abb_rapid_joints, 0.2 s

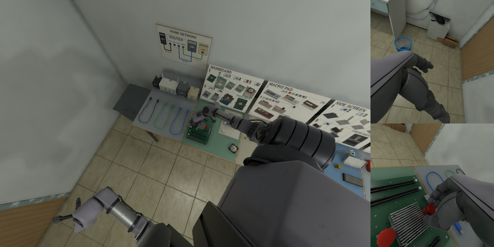R joints -12 29 82 66 -52 -70, 331 -394 69, 0 -2 -100, 67 74 -1, 26, tips 15 26 125, 22 67 125, 5 68 125, -11 41 66, -27 38 59. L joints 5 2 94 -35 -81 149, 500 404 282, 75 17 -65, 52 -75 41, 96, tips 15 12 123, 26 -105 124, 5 -106 125, -16 -106 122, -40 -102 103. Torso joints 704. Base. Camera 193 -45 991, 21 -29 -93, -81 -59 0
T_ROB_R: MoveAbsJ [-12.1,29.3,81.7,66.3,-51.8,-70.2], vmax, fine, tool0;
T_ROB_R: g_MoveTo 26.3;
T_ROB_R: Set_thumb [14.7,26.3,124.6];
T_ROB_R: Set_index [22.3,67.4,125.3];
T_ROB_R: Set_middle [5.0,67.8,125.1];
T_ROB_R: Set_ring [-11.4,40.6,65.8];
T_ROB_R: Set_little [-27.0,37.6,59.2];
T_ROB_L: MoveAbsJ [4.9,1.6,94.1,-34.8,-80.9,148.9], vmax, fine, tool0;
T_ROB_L: g_MoveTo 96.0;
T_ROB_L: Set_thumb [15.0,12.0,123.1];
T_ROB_L: Set_index [25.9,-105.4,124.4];
T_ROB_L: Set_middle [5.0,-106.2,125.3];
T_ROB_L: Set_ring [-16.1,-106.3,121.7];
T_ROB_L: Set_little [-39.7,-102.0,103.2];
Set_torso [704.0];
Set_base [0.0,0.0,0.0];

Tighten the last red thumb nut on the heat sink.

T_ROB_R: MoveAbsJ [-1.5,28.9,70.7,69.7,-72.5,-97.4], vmax, fine, tool0;
T_ROB_R: g_MoveTo 26.8;
T_ROB_R: Set_thumb [14.6,26.4,124.6];
T_ROB_R: Set_index [21.9,67.5,125.2];
T_ROB_R: Set_middle [5.0,67.7,125.2];
T_ROB_R: Set_ring [-11.5,40.6,65.9];
T_ROB_R: Set_little [-27.3,37.5,59.3];
T_ROB_L: MoveAbsJ [4.9,1.6,94.0,-34.8,-80.9,148.9], vmax, fine, tool0;
Set_base [0.1,0.0,0.0];
